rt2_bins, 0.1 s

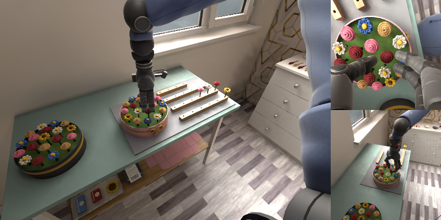R 657 -109 148, 1 0 -100, -98 18 0, 35, tips 0 -29 177, 15 29 178, -15 27 178. Base. Camera 136 -29 595, 70 -22 -68, -30 -96 0

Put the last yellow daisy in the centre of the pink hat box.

0 130 111 131 128 128 130 169 128 128 128 128 128 128 128 128 128 128 128 128
